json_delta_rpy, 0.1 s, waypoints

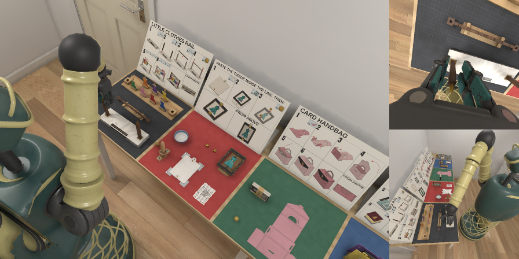R 574 135 124, 1 0 -100, -13 -99 0, 30. Base. Camera -83 -691 1310, 51 26 -82, 50 -86 4

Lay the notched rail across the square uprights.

{"arm": {"position": {"x": 0.4, "y": -0.8, "z": 32.0}, "rotation": {"roll": -0.4, "pitch": 0.0, "yaw": 0.5}}, "base": {"forward": -0.1, "left": 0.0, "turn_left": 0.0}}
